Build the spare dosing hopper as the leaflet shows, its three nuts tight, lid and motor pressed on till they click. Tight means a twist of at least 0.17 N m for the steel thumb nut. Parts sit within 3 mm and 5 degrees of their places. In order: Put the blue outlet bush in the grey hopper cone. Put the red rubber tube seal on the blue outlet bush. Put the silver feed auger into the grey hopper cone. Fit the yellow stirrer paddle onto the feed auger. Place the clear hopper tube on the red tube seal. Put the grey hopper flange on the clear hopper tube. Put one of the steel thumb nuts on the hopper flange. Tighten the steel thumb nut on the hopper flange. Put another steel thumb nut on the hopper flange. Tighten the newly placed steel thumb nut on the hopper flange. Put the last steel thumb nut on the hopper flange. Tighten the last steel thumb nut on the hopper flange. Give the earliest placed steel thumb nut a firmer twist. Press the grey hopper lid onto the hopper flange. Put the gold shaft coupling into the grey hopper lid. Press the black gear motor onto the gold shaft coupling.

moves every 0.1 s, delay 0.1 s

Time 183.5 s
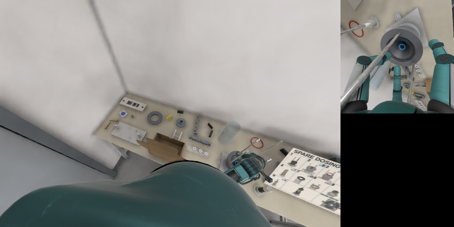C555 R602688298513594532402518488073t500475653i573542652m478512653e518647249 E521555

R500455500
R500456500
R500455501
R500455501
R500455500
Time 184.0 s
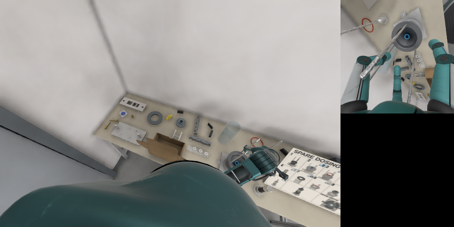C555 R602664298514594532402518489073t500475653i573542652m478512653e524646252 E521555

R500455500
R500455500
R500458501
R500465500
R500473500
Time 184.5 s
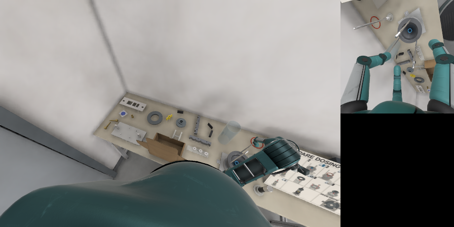C555 R602641298514594532402518488073t500475653i573542652m478512653e536641258 E521555

R500485500
hold
hold
hold
E492501
E468505
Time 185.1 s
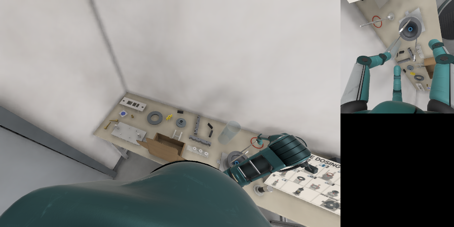C555 R601636298513594532402518488073t500475653i573542652m478512653e541638260 E521555

E435511
E402516
E382519
E380519
E397516
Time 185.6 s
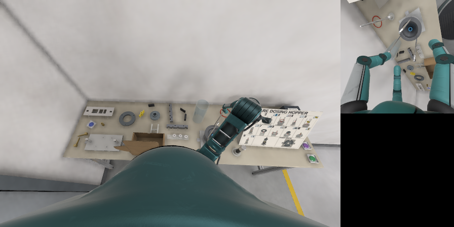C559 R566634334499594534415518450073t500475653i573542652m478512653e526636276 E498559

E430511
hold
hold
hold
hold
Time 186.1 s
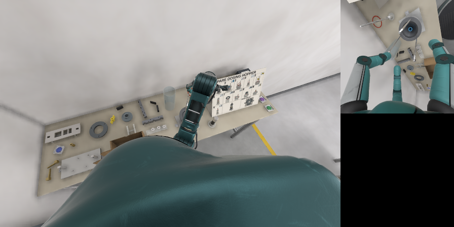C562 R532634350489594532434518427073t500475653i573542652m478512653e511636283 E480562

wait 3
Rt500495501m495503501
Rt500479505m481511504
Rt500463504m464521503
Rt500455499m457525498
Rt500464495m467519495
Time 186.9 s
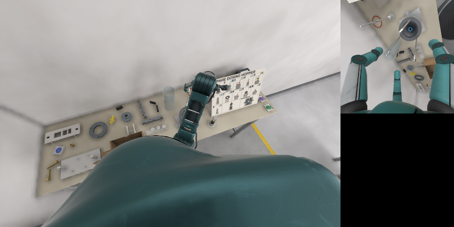C562 R531634351489594532434518427113t500445658i573542652m452528658e511636283 E480562

hold
Rt500490498
Rt500496499
hold
Rt500503500i499499500m501499500
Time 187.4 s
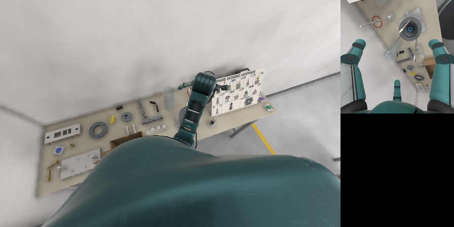C562 R531634351489594532434518427148t500415653i573542652m427542652e511636283 E480562

R508498496498503499500t500510500i494497500m506496500
R518495491496506497500t500513500i490494500m511494500
R530490485494509495500t500510500i490494500m510494500
R539487480493512494500t500507500i490495500m510494500
R544488479491513493500t500505500i490494500m510494500
